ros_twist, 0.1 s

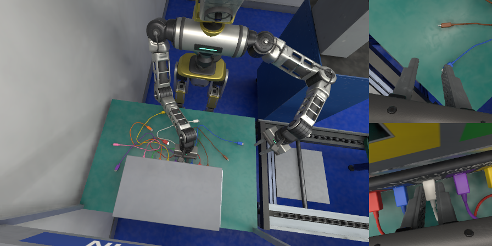R 546 -27 53, 48 0 -88, 2 -100 1, 16. L 443 314 191, 19 -28 -94, -82 -57 0, 34. Base. Camera 667 -42 971, -35 -1 -94, -14 99 4

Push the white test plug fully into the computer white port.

right_twist: {linear: {x: 0.041, y: 0.001, z: -0.004}, angular: {x: 0.00, y: 0.00, z: 0.00}}
right_gripper: {position: 0.000}
left_twist: {linear: {x: 0.000, y: 0.000, z: 0.000}, angular: {x: 0.00, y: 0.00, z: 0.00}}
left_gripper: {position: 0.034}
cmd_vel: {linear: {x: -0.003, y: -0.001}, angular: {z: 0.00}}
